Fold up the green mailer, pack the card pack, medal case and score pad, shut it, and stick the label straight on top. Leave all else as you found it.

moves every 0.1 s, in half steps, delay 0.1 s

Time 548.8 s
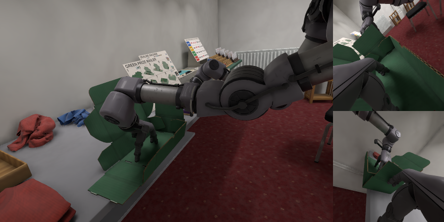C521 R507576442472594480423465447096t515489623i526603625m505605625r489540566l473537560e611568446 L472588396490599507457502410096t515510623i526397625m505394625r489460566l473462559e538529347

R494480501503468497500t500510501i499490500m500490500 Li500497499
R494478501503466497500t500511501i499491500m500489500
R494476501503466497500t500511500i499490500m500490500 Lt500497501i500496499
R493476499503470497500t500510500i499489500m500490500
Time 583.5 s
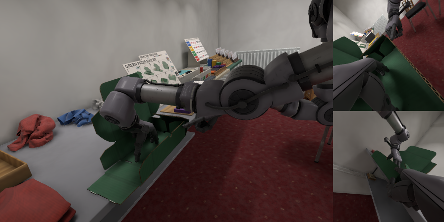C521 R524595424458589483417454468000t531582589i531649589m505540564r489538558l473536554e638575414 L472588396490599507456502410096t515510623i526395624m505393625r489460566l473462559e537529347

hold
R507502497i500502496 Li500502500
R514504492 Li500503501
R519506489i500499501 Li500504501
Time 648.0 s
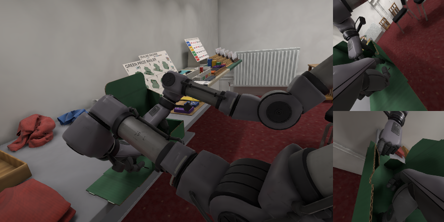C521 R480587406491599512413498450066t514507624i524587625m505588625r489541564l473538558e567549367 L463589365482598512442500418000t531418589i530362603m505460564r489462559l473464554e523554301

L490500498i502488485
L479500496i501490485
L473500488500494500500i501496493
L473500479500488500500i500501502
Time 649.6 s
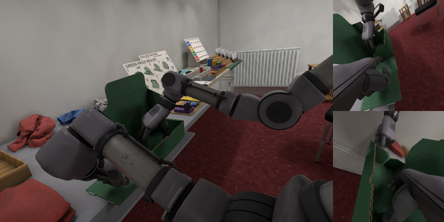C521 R480587406491599512413498450066t514507624i524587625m505588625r489541564l473538558e567549367 L458590350498600502474502403000t531418589i530357597m505460564r489462559l473464554e520558290

hold
L513506479510490498500
L522510457518480496500
L532514444522476495500
L531514447524474494500
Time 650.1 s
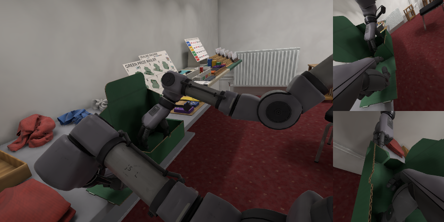C521 R480587406491599512413498451066t515507624i524588625m505588625r489541564l473538558e567549367 L462591344499599512486512402000t531418589i530357597m505460564r489462559l473464554e525565278

L532516449525474493500
L532518453526478495500
L535526465530482498500
L537534475530486500500
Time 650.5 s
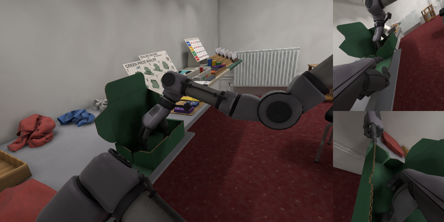C521 R480587406491599512413498451066t515507624i524588625m505588625r489541564l473538558e567549367 L468595336498595531502531405000t531418589i530357597m505460564r489462559l473464554e535571258

L538538481531488501500
L538540481534488502500
L537540479534488502500
L535542480534488502500
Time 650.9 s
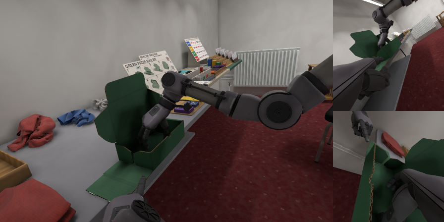C521 R480587406491599512413498451066t515507624i524588625m505588625r489541564l473538558e567549367 L474601333494587549509550414000t531418589i530357597m505460564r489462559l473464554e546572243

L526548480532486503500
L512554477530482504500
L486566473524478505500
L464572474520474504500
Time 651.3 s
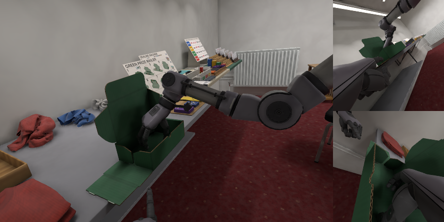C521 R480587406491599512413498451066t515507624i524588625m505588625r489541564l473538558e567549367 L477611330484573566516568428000t531418589i530357597m505460564r489462559l473464554e550571235

L455546496512482503500
L453518517505490502500
L455500531500496500500
L459496527499496498500
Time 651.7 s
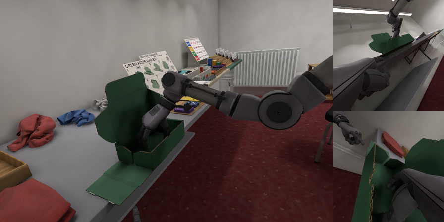C521 R480587406491599512413498451066t515507624i524588625m505588625r489541564l473538558e567549367 L466619331475568569523573436000t531418589i530357597m505460564r489462559l473464554e543571242

L474472511497496499500
L490444498496498500500
L502430490492504497500
L503428497487508495500i500500499
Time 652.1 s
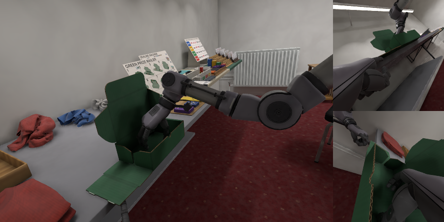C521 R480587406491599512413498451066t515507624i524588625m505588625r489541564l473538558e567549367 L461609332476571567524571434000t531418589i530357598m505460564r489462559l473464554e542571241

L501424506482514495500i500499498
L499424513480516496500i500498497
L494438516482516495500i500496495
L488454518485516496500i501496495
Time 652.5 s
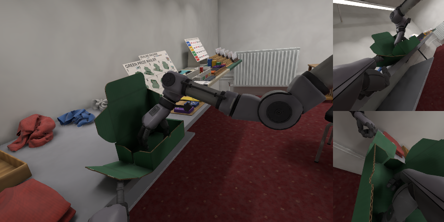C521 R480587406491599512413498451066t515507624i524588625m505588625r489541564l473538558e567549367 L461594335485580559518561423000t531418589i530357597m505460564r489462559l473464554e539571243

L487460519485516496500i501496495
L487462521486516498500i500498499
L491466524488518497500i500501503
L493468527488518499500i499504505
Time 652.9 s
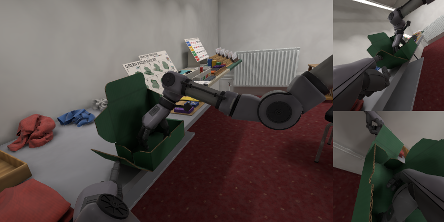C521 R480587406491599512413498451066t515507624i524588625m505588625r489541564l473538558e567549367 L458587338493585552511553416000t531418589i531354594m505460564r489462559l473464554e529568252

L495470528488516499500i499506507
L496472530487516499500i500499499
L502470543484512498500i501494493
L510470557482506499500i501494493
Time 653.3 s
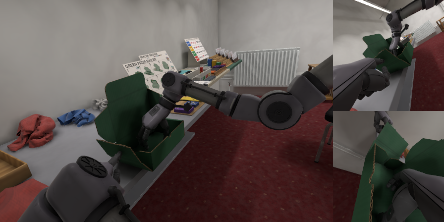C521 R480587406491599512413498451066t515506624i524587625m505588625r489541564l473538558e567549367 L457580346500590544500544410000t531418589i530358599m505460564r489462559l473464554e523566264

L519476562482504499500i501495493
L519486557485504500500i501495493
L513494534i501495493
L507498510496502502500i500497495
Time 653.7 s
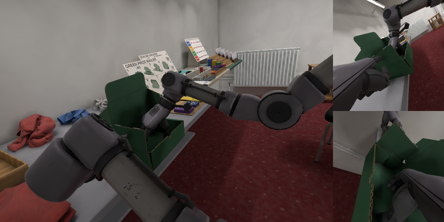C521 R480587406491599512413498450066t515507624i524588625m505588625r489541564l473538558e567549367 L459576357501594535498535406000t531418589i531353592m505460564r489462559l473464554e523564281

Li500498496
L504502498i500498497
Li500497494
hold
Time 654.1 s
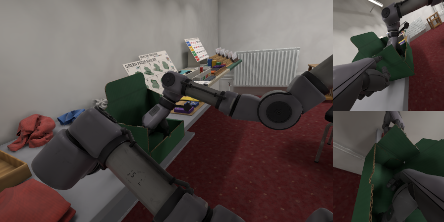C521 R480587406491599512413498451066t515507624i524588625m505588625r489541564l473538558e567549367 L459576357500594534497534406000t531418589i531351589m505460564r489462559l473464554e523563281

L504504498i500498497
hold
Li500499499
L504502498i500503504
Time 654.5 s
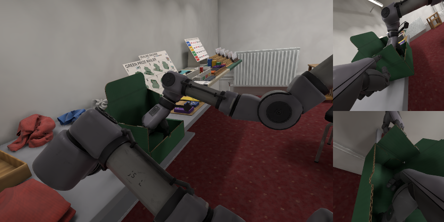C521 R480587406491599512413498450066t515507624i524588625m505588625r489541564l473538558e567549367 L459576357500594534497534406000t531418589i531350588m505460564r489462559l473464554e524564281

Li499506508
Li499510513
Lt493536529i493565535m500496536r500498507l500499504
Lt487567536i491585528m500463560
Lt488559528i493574513m500459552r500498506l500499504
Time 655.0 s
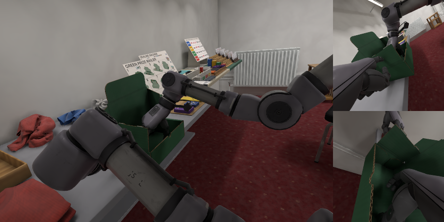C521 R480587406491599512413498450066t515507624i524588625m505588625r489541564l473538558e567549367 L459577357500594534497534406000t528433606i527388620m505463584r489462562l473464556e524564281

Lt490545510i497534497m500461524l500499502
Lt495525501i500501501m500475505
Lt497521500i502478504m500482502
Lt498517499i503468504m500481500
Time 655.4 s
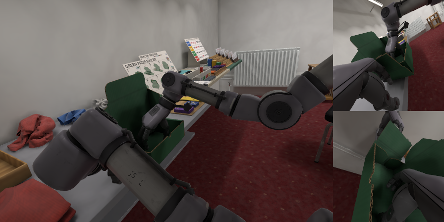C521 R480587406491599512413498450066t515507624i524588625m505588625r489541564l473538558e567549367 L460577357500594534497534406059t516495625i522432625m505411625r489460566l473462559e524564281

Lt500511500i503469501m500478498
Lt500509499i502476498m500477497
Lt500508499i501486498m500480497
hold
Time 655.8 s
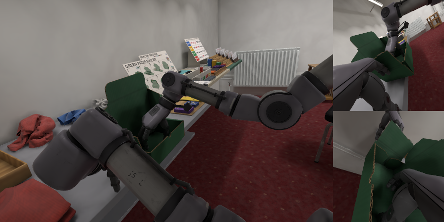C521 R480587406491599512413498450066t515507624i524588625m505588625r489541564l473538558e567549367 L460577357500594534497534406096t515508624i525399626m505388624r489460566l473462559e524564281

Li500498499m500495499
Lm500499500
Lt500495501i500501500m500508502
L501492502497512499500t500491502i500503500m500516503
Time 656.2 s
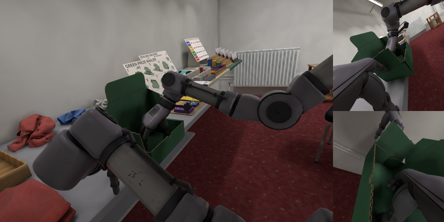C521 R480587406491599512413498450066t515507624i524588625m505588625r489541564l473538558e567549367 L460577357500594534497534406096t515512623i526398626m505382623r489460566l473462559e524564281

L500484504497524499500t500489501i500505499m500518502
L495476504497530499500t500489501i499506499m500516501
L495476504496532500500t500489500m500511500
L495476504496532502500t500490500i499506499m500509500
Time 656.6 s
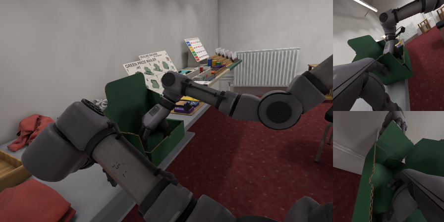C521 R480587406491599512413498450066t514507624i524588625m505588625r489541564l473538558e567549367 L459573358506595532482533407079t515499625i525407626m505404626r489460566l473462559e515557284

L499476507498530501500t500490500i499508500m500509500
L507482515497520499500t500490500i499510500m500510500
L513484525t500490500i499510500m500511500
L520488530t500491500i499510500m500511500
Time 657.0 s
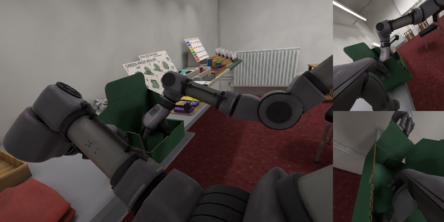C521 R480587406491599512413498450066t515506624i524587625m505588625r489541564l473538558e567549367 L459568361511595528465531412052t515485625i524418626m505418626r489460566l473462559e510551290

L522488530500500500500t500502500i500502500m500503500
L520488530t500492498i500505499m500505498r500500499l500500499
L520490530t502475493i499513497m500512496r500500497l500500498
L520498530t504461486i498521495m500518494l500500497
